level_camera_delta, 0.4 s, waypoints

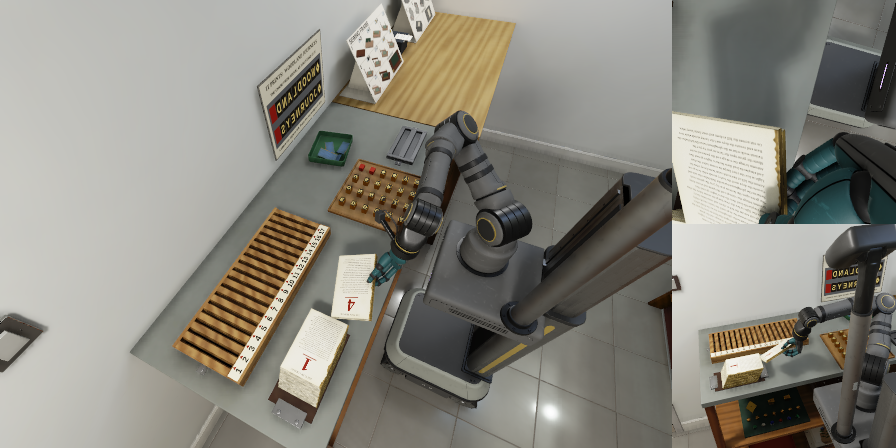R 63 710 349, -73 52 -44, 44 85 27, 5, tips 12 31 104, 17 49 104, 3 47 105. Base. Camera 887, -3 81 59, 100 4 0

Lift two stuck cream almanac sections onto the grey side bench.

R500500500500500500495t500516493i500492497m501495498 B498486500
